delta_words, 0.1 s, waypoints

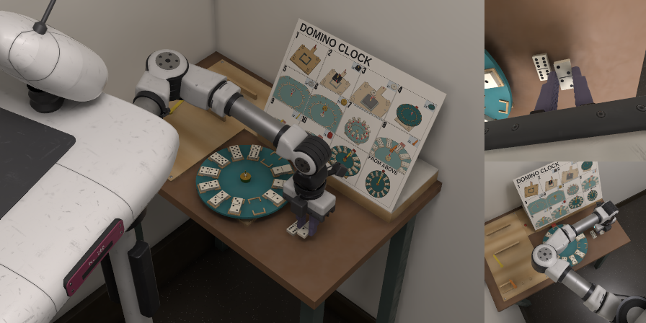R 124 1385 1187, 0 100 0, 75 0 -66, 21. Base. Camera 1422, -1 70 71, 100 2 0

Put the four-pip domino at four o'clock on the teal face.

R left 10 up 22 away 6 ccw 5 close 21 B499500500
